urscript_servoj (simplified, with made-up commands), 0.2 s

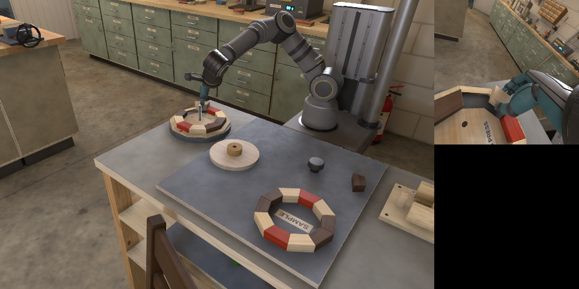R joints -100 -44 -110 93 -74 98 147, 377 -320 50, 12 -16 -98, -80 -60 0, 23, tips 13 21 104, 18 56 105, 4 56 105. Torso joints 428. Base. Camera 1136 350 535, -66 -52 -55, -63 78 1
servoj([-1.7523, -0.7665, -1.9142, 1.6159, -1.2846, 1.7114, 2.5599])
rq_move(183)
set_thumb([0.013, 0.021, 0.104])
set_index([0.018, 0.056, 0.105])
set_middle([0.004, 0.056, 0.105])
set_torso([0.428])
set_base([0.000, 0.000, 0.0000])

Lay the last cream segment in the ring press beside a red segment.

servoj([-1.7794, -0.7778, -1.9238, 1.5924, -1.2785, 1.7328, 2.5617])
rq_move(230)
set_thumb([0.015, 0.040, 0.098])
set_index([0.017, 0.043, 0.101])
set_middle([0.003, 0.050, 0.103])
set_base([0.000, 0.000, 0.0001])
